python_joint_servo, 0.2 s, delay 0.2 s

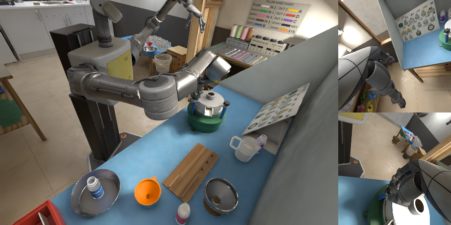R joints 97 41 -73 100 131 -67 -52, 527 50 986, 0 -2 -100, -59 81 -1, 23, tips 15 30 134, 26 69 135, 7 69 134, -11 45 63. L joints -28 93 76 115 103 -98 25, 386 555 1197, 0 0 -100, -100 0 0, 104, tips 9 10 133, 25 -112 135, 7 -113 135, -11 -113 131. Torso joints 612. Base. Camera 575 -679 1464, -19 74 -65, 95 30 7
right.servo_j([1.685, 0.708, -1.271, 1.740, 2.282, -1.178, -0.903])
right.gripper.move(0.023)
right.move_thumb(0.015, 0.030, 0.134)
right.move_index(0.026, 0.069, 0.135)
right.move_middle(0.007, 0.069, 0.134)
right.move_ring(-0.011, 0.045, 0.063)
left.servo_j([-0.484, 1.627, 1.334, 2.013, 1.790, -1.712, 0.432])
left.gripper.move(0.104)
left.move_thumb(0.009, 0.010, 0.133)
left.move_index(0.025, -0.112, 0.135)
left.move_middle(0.007, -0.113, 0.135)
left.move_ring(-0.011, -0.113, 0.131)
torso.move(0.612)
base.move(0.000, 0.000, 0.000)

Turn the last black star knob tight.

right.servo_j([1.940, 0.866, -1.670, 2.096, 1.822, -0.573, 0.131])
right.gripper.move(0.008)
right.move_thumb(0.017, 0.059, 0.123)
right.move_index(0.023, 0.052, 0.129)
right.move_middle(0.006, 0.056, 0.129)
right.move_ring(-0.011, 0.046, 0.060)
left.servo_j([-0.485, 1.627, 1.331, 2.011, 1.788, -1.710, 0.429])
